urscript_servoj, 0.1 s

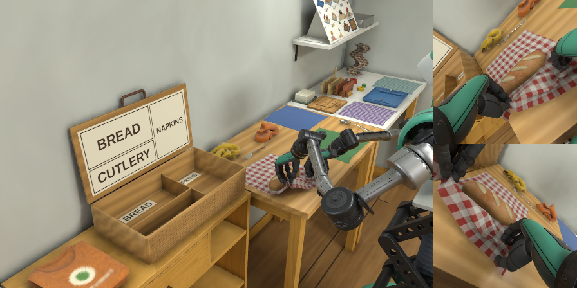R joints 39 30 -62 110 10 -80 64, 462 -34 815, 2 2 -100, 100 2 2, 37, tips 15 16 124, 21 69 125, 4 68 125, -13 67 121, -28 74 110. L joints 45 43 -50 111 38 -81 41, 491 136 875, -14 3 -99, -98 17 14, 0, tips 13 -40 124, 22 -48 125, 3 -49 126, -12 -47 122, -28 -49 109. Torso joints 272. Base. Camera -87 1342 1712, 54 -70 -46, -80 -61 0
servoj([0.6787, 0.5152, -1.0800, 1.9275, 0.1798, -1.4047, 1.1095]) # right
rq_move(157) # right
set_thumb([0.015, 0.016, 0.124]) # right
set_index([0.021, 0.069, 0.125]) # right
set_middle([0.004, 0.068, 0.125]) # right
set_ring([-0.013, 0.067, 0.121]) # right
set_little([-0.028, 0.074, 0.110]) # right
servoj([0.7851, 0.7426, -0.8673, 1.9362, 0.6665, -1.4077, 0.7178]) # left
rq_move(255) # left
set_thumb([0.013, -0.040, 0.124]) # left
set_index([0.022, -0.048, 0.125]) # left
set_middle([0.003, -0.049, 0.126]) # left
set_ring([-0.012, -0.047, 0.122]) # left
set_little([-0.028, -0.049, 0.109]) # left
set_torso([0.272])
set_base([0.000, 0.000, 0.0000])

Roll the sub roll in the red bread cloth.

servoj([0.6752, 0.5165, -1.0843, 1.9227, 0.1708, -1.3972, 1.1124]) # right
rq_move(182) # right
set_thumb([0.015, 0.021, 0.124]) # right
set_index([0.021, 0.065, 0.125]) # right
set_middle([0.004, 0.063, 0.125]) # right
set_ring([-0.013, 0.062, 0.121]) # right
set_little([-0.028, 0.070, 0.110]) # right
servoj([0.7861, 0.7416, -0.8672, 1.9340, 0.6675, -1.4076, 0.7166]) # left
set_thumb([0.020, -0.076, 0.104]) # left
set_index([0.018, -0.027, 0.114]) # left
set_middle([0.005, -0.036, 0.120]) # left
set_base([0.000, 0.000, 0.0001])
